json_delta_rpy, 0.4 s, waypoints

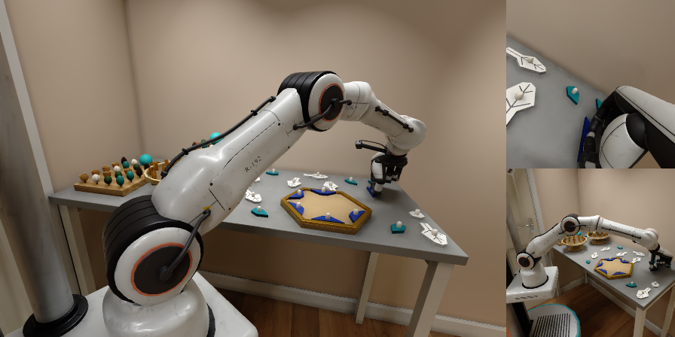R 869 -62 8, 3 2 -100, 92 39 4, 0, tips 24 50 155, 26 81 157, 9 62 100, -14 58 89, -30 56 81. Base. Camera -46 -300 361, 68 66 -32, 70 -71 3

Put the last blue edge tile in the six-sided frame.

{"arm": {"position": {"x": -10.9, "y": 1.0, "z": 40.4}, "rotation": {"roll": 0.1, "pitch": -0.2, "yaw": -9.0}, "thumb": {"thumb_x": 0.0, "thumb_y": 0.9, "thumb_z": -0.2}, "index": {"index_x": 0.0, "index_y": -0.9, "index_z": -0.2}, "middle": {"middle_x": -0.1, "middle_y": 0.0, "middle_z": -0.2}, "ring": {"ring_x": -0.1, "ring_y": 0.1, "ring_z": -0.3}, "little": {"little_x": 0.6, "little_y": -0.1, "little_z": 0.4}}, "base": {"forward": -0.2, "left": 0.0, "turn_left": 0.0}}
